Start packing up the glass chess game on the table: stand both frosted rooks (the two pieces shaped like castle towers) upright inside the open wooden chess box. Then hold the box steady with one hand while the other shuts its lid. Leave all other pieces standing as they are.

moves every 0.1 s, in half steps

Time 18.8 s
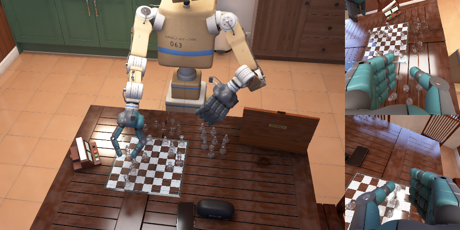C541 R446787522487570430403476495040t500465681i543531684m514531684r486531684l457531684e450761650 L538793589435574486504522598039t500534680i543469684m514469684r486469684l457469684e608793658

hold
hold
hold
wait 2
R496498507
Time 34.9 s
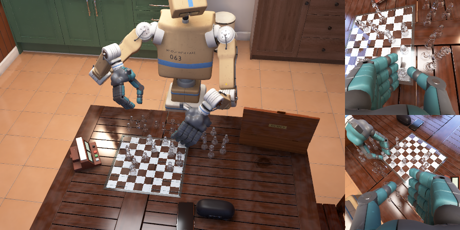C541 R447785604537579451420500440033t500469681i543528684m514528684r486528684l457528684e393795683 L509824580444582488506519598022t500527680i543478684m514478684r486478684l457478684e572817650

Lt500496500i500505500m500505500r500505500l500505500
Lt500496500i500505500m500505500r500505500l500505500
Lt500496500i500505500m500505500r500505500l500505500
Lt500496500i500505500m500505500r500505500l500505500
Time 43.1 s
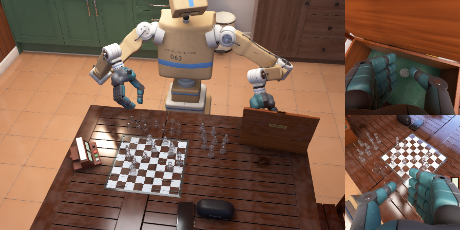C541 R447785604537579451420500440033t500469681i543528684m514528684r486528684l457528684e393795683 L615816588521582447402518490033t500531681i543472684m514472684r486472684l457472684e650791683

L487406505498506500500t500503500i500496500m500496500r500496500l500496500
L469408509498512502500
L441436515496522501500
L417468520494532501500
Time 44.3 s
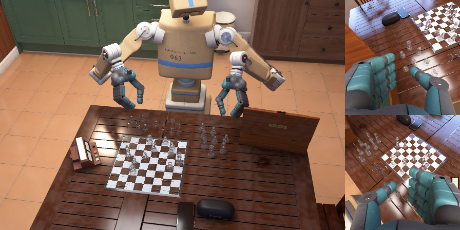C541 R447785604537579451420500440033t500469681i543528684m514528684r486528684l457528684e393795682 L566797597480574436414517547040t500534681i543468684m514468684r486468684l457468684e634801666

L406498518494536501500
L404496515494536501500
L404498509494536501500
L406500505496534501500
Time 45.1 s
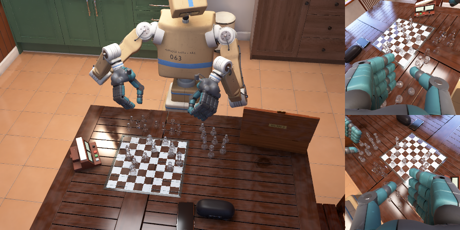C541 R447785604537579451420500440033t500469681i543528684m514528684r486528684l457528684e393795682 L523799598448570451451522584040t500534681i543468684m514468684r486468684l457468684e585824657

L408508479499534496500
L410510473499534494500
L411512465499534494500
L413514458500534492500
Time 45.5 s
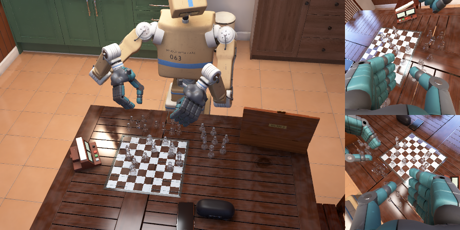C541 R447785604537579451420500440033t500469681i543528684m514528684r486528684l457528684e393795682 L503802592440573467476523594040t500534681i543468684m514468684r486468684l457468684e565821654

L417516450500534490500
L420518445503532488500
L425518442503528488500
L434518440503526488500
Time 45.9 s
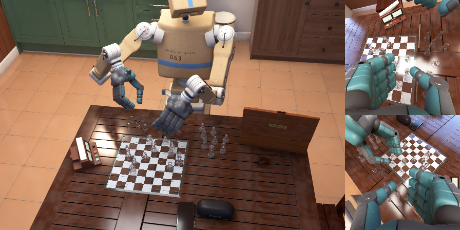C541 R447785604537579451420500440033t500469681i543528684m514528684r486528684l457528684e393795682 L484807580440579485503520598040t500534681i543468684m514468684r486468684l457468684e552807645

L454514451500518490500
L473508465499510494500
L492502482498504498500
hold
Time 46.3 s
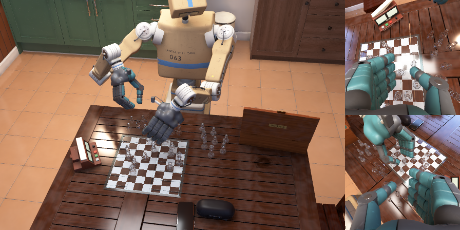C541 R447785604537579451420500440033t500469681i543528684m514528684r486528684l457528684e393795682 L476810573443582494516518597040t500534681i543468684m514468684r486468684l457468684e547796640

hold
hold
hold
hold
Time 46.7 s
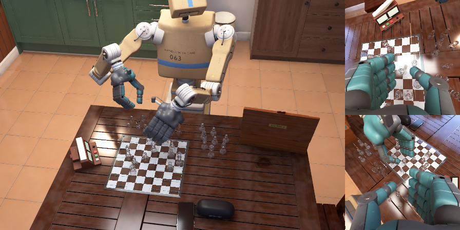C541 R447785604537579451420500440033t500469681i543528684m514528684r486528684l457528684e393795682 L476810572443582493515519597040t500534681i543468684m514468684r486468684l457468684e547796640

L504496499
L506498499
hold
hold
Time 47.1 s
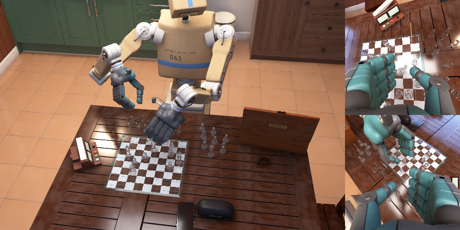C541 R447785604537579451420500440033t500469681i543528684m514528684r486528684l457528684e393795682 L477810572443582493514519597040t500534681i543468684m514468684r486468684l457468684e548796640

L502496502
hold
L500502498
L495518493500502500500
L492534490500504500500
L492540490500504500500
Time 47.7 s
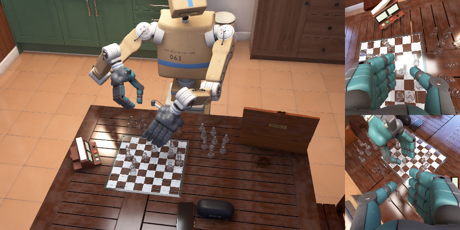C541 R447785604537579451420500440033t500469681i543528684m514528684r486528684l457528684e393795682 L475814570443582494516518597040t500534681i543468684m514468684r486468684l457468684e547796640

L494538490
L497530495
L500524498
L502520500498502502500
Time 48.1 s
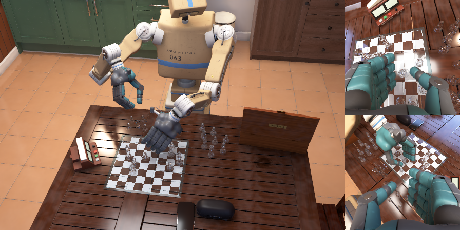C541 R447785604537579451420500440033t500469681i543528684m514528684r486528684l457528684e393795682 L474822568443582494517518597040t500534681i543468684m514468684r486468684l457468684e547797641

L502514502
L501506504500500500500
hold
hold
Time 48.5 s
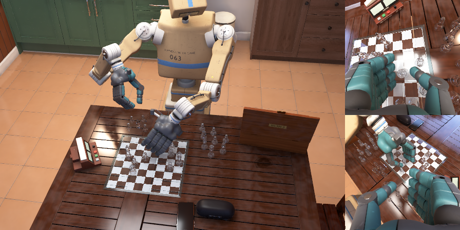C541 R447785604537579451420500440033t500469681i543528684m514528684r486528684l457528684e393795682 L474825568443582495518519597040t500534681i543468684m514468684r486468684l457468684e547798641

hold
hold
hold
L501494504
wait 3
Lt500494500i500506500m500506500r500506500l500506500
hold
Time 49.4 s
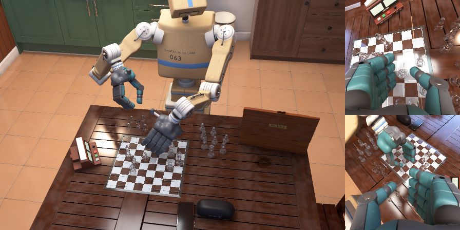C541 R447785604537579451420500440033t500469681i543528684m514528684r486528684l457528684e393795682 L474824568443582494518519597039t500534681i543469684m514469684r486469684l457469684e546798641

hold
Lt500494500i500506500m500506500r500506500l500506500
Lt500494500i500506500m500506500r500506500l500506500
Lt500494500i500506500m500506500r500506500l500506500
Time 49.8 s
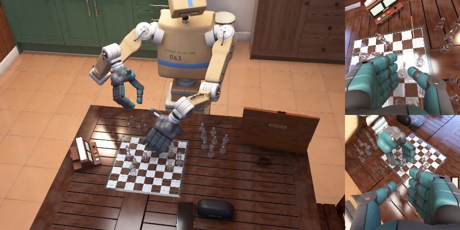C541 R447785604537579451420500440033t500469681i543528684m514528684r486528684l457528684e393795682 L474824568443582494518519597025t500527681i543477684m514477684r486477684l457477684e546798641

Lt500494500i500506500m500506500r500506500l500506500
Lt500494500i500506500m500506500r500506500l500506500
Lt500494500i500506500m500506500r500506500l500506500
Lt500494500i500506500m500506500r500506500l500506500
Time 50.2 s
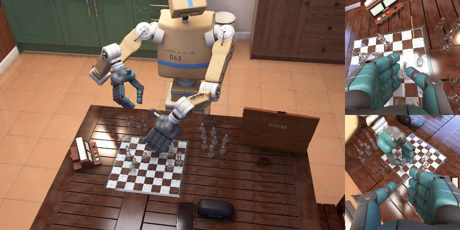C541 R447785604537579451420500440033t500469681i543528684m514528684r486528684l457528684e393795682 L474824568443582494518519597012t500522681i543483684m514483684r486483684l457483684e546798641

Lt500499500i500506500m500506500r500501500l500506500
Li500506499m500506499l500506499
Lt500500499i500507499m500507499l500507499
Lt500496498i500502499m500502499r500502499l500502499
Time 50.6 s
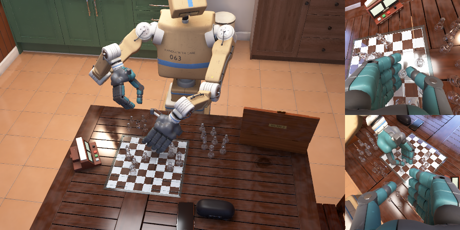C541 R447785604537579451420500440033t500469681i543528684m514528684r486528684l457528684e393795682 L474824568443582494518519597010t500523681i543487684m514487684r486487684l457487684e546798641

Lt500492497i500503499m500503499r500502499l500503499
Lt500488496i500504498m500504498r500503498l500504498
Lt500487496r500504498
hold
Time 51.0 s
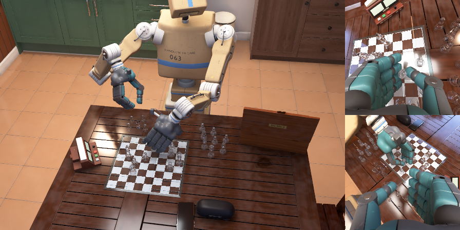C541 R447785604537579451420500440033t500469681i543528684m514528684r486528684l457528684e393795682 L474824568443582494518519597008t500521681i543487684m514487684r486487684l457487684e546798641

Lt500489496
Lr500505498
hold
L503486505
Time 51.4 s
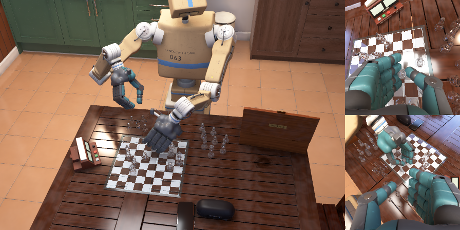C541 R447785604537579451420500440033t500469681i543528684m514528684r486528684l457528684e393795682 L474824568443582494518519597008t500520680i543487684m514487684r486487684l457487684e546798641

L503462505
L513436507500496502500
L531418515499490504500
L558422525497482505500
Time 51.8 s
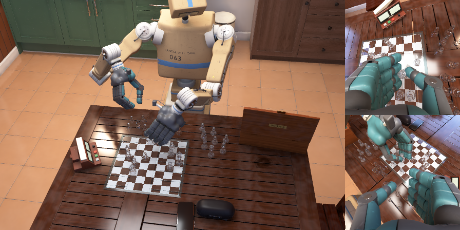C541 R447785604537579451420500440033t500469681i543528684m514528684r486528684l457528684e393795682 L478810570442581490512520597007t500520680i543487684m514487684r486487684l457487684e549797640

L580444535496472507500
L595466542496466507500
L600478545498466510500
L602480546498466510500
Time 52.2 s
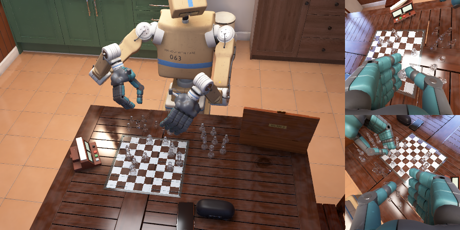C541 R447785605537579451420500440033t500469681i543528684m514528684r486528684l457528684e393795683 L498803579442577472486524596007t500520680i543487684m514487684r486487684l457487684e560810645

L604482546496466507500
L603482544496466507500
L603482542498464508500
L602482538498466508500
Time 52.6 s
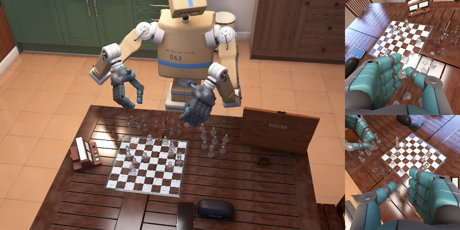C541 R447785605537579451420500440033t500469681i543528684m514528684r486528684l457528684e393795683 L520800588448572455460526588007t500520680i543487684m514487684r486487684l457487684e579820652

L605484534498464508500
L606488528499464506500
L606490520501464504500
L606490514501464504500
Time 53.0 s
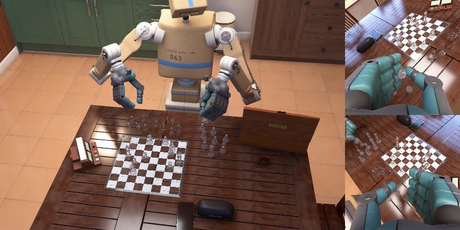C541 R447785605537579451420500440033t500469681i543528684m514528684r486528684l457528684e393795683 L543797594460570441436525573007t500520680i543487684m514487684r486487684l457487684e605818658

L609490508503462505500
L607492506503464503500
L608492502503464503500
L607494498503462503500
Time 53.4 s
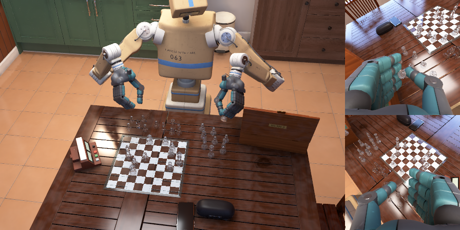C541 R447785604537579451420500440033t500469681i543528684m514528684r486528684l457528684e393795683 L566796594476571433418522552007t500520680i543487684m514487684r486487684l457487684e636801668

L606494493504464501500
L607496491506464501500
L607496489506464501500
L609496488506462499500
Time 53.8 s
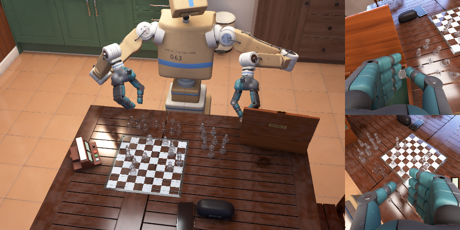C541 R447785604537579451420500440033t500469681i543528684m514528684r486528684l457528684e393795683 L586796592492573432407519532007t500520680i543487684m514487684r486487684l457487684e654777681

L608496486506462499500
L606498483508464502500
L607500481508464500500
L607500481508462500500
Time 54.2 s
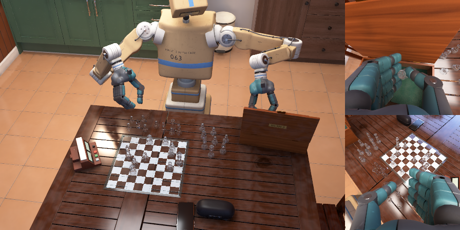C541 R447785604537579451420500440033t500469681i543528684m514528684r486528684l457528684e393795683 L612797587512577438402518503007t500520680i543487684m514487684r486487684l457487684e659762688

L605500479508462500500
L602500476508464500500
L598502477509466498500
L584502480507470497500
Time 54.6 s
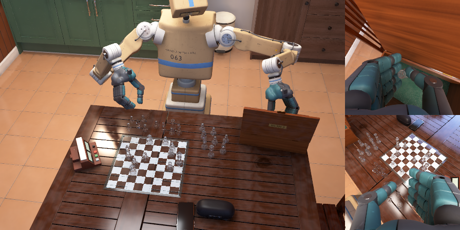C541 R447785604537579451420500440033t500469681i543528684m514528684r486528684l457528684e393795683 L632797582525581447404517480007t500520680i543487684m514487684r486487684l457487684e657766685

L561500485506478499500
L537498492504486499500
hold
hold
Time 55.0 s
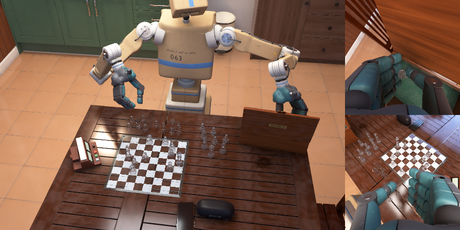C541 R447785604537579451420500440033t500469681i543528684m514528684r486528684l457528684e393795683 L642798579531582453406518470007t500520680i543487684m514487684r486487684l457487684e655771681

L497496503498500498500
L499496504t500491497
hold
L501504504
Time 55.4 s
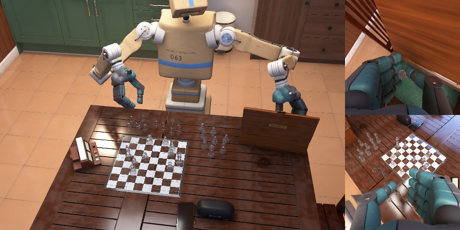C541 R447785604537579451420500440033t500469681i543528684m514528684r486528684l457528684e393795683 L642798579532582453407519470007t500520680i543487684m514487684r486487684l457487684e655772680

L501524506
L502548509
L502570509
L501574506
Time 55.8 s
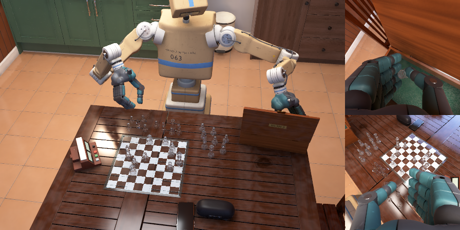C541 R447785604537579451420500440033t500469681i543528684m514528684r486528684l457528684e393795683 L642811580532582453407519470007t500520680i543487684m514487684r486487684l457487684e655777683

L499566506
L499550506
L499532504
L499518504
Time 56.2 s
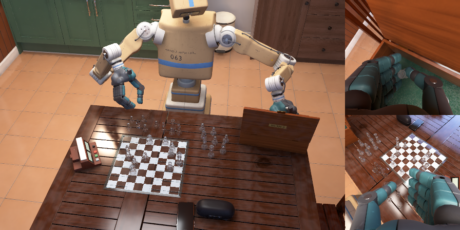C541 R447785604537579451420500440033t500469681i543528684m514528684r486528684l457528684e393795683 L642821580532582452407519470007t500520680i543487684m514487684r486487684l457487684e653786685

L499514504
L499512504t500495499i500503499m500503499r500503499l500503499
Lt500499500i500501500m500501500r500501500l500501500
Lt500501500i500499500m500499500r500499500l500499500
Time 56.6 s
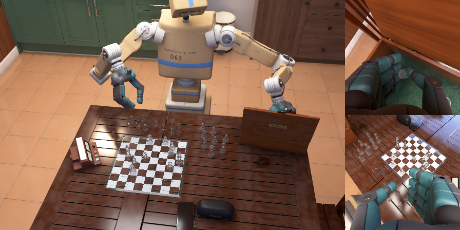C541 R447785605537579451420500440033t500469681i543528684m514528684r486528684l457528684e393795683 L642823580532582452407519470009t500521681i543486684m514486684r486486684l457486684e653788686

Lt500501500i500498500m500498500r500498500l500498500
Lt500502500i500497500m500497500r500497500l500497500
Lt500502500i500497500m500497500r500497500l500497500
Lt500508499i500490499m500490499r500490499l500490499
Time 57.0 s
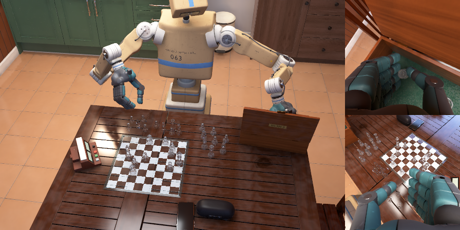C541 R447785604537579451420500440033t500469681i543528684m514528684r486528684l457528684e393795683 L642824580532582452407519470014t500523681i543483684m514483684r486483684l457483684e653788686

Lt500513499i500488499m500488499r500487499l500488499
Lt500509500r500490500
Lt500504500
Lr500498500
Lt500499500
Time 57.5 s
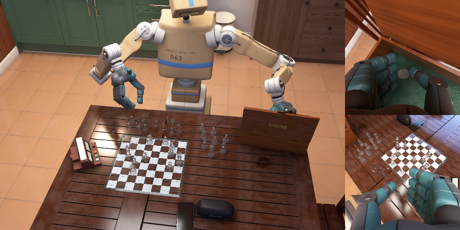C541 R447785604537579451420500440033t500469681i543528684m514528684r486528684l457528684e393795683 L642824580532582452407519470033t500531680i543472683m514472683r486472683l457472683e653788686

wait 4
L497494503
hold
L498496502
hold
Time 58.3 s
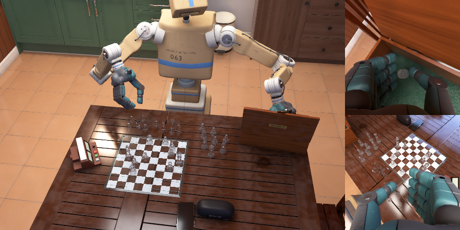C541 R447785604537579451420500440033t500469681i543528684m514528684r486528684l457528684e393795683 L642824580532582452406519470033t500531680i543472683m514472683r486472683l457472683e652789686

hold
L499476504
L499454504
L501436504
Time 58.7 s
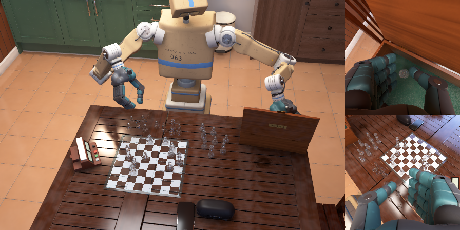C541 R447785604537579451420500440033t500469681i543528684m514528684r486528684l457528684e393795683 L642818580532582452407519470033t500531680i543472683m514472683r486472683l457472683e653785685

L501428504
L499418504
L499416504
L502430502
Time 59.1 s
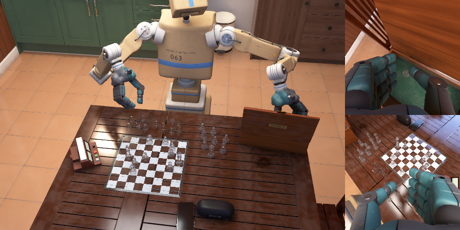C541 R447785604537579451420500440033t500469681i543528684m514528684r486528684l457528684e393795683 L642802580532582452407519470033t500531680i543472683m514472683r486472683l457472683e656774683

L502452502
L501476504
L499490504
hold
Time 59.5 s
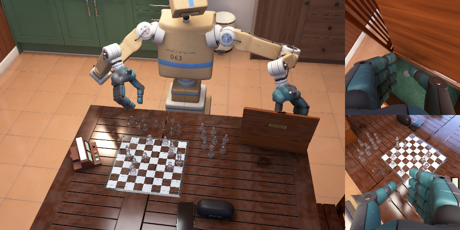C541 R447785604537579451420500440033t500469681i543528684m514528684r486528684l457528684e393795683 L642798580532582452407519470033t500531680i543472683m514472683r486472683l457472683e656770682

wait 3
R498498502
hold
Re512504501 L501498504e493514494
hold
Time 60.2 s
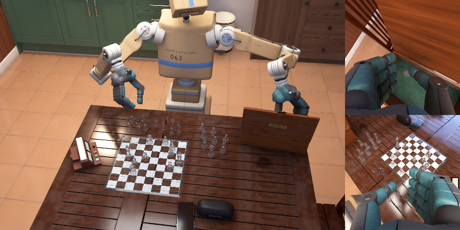C541 R447785604537579451420500440033t500469681i543528684m514528684r486528684l457528684e393795683 L642798580532582452407519470033t500531680i543472683m514472683r486472683l457472683e656770682

R499498504e514504503 Le489516493
Re516504504 Le488518491
Re516500504 Le488514491
Re516502504 Le487516493
